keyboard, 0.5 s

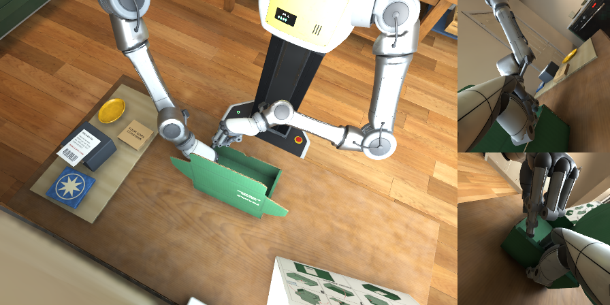R 0 963 438, -3 100 -8, 94 0 -35, 8, tips 17 39 134, 24 63 135, 7 62 134, -12 61 131. L 43 902 492, -45 82 -35, 86 50 7, 0, tips 22 -47 87, 17 -64 138, 7 -47 81, -11 -43 71. Base. Camera 989, 8 88 46, 100 -9 0

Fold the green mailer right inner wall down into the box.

R> z14 thumb -2 -10 1 index 0 6 0 middle 0 7 1 ring 0 10 0 L> index 2 9 -3
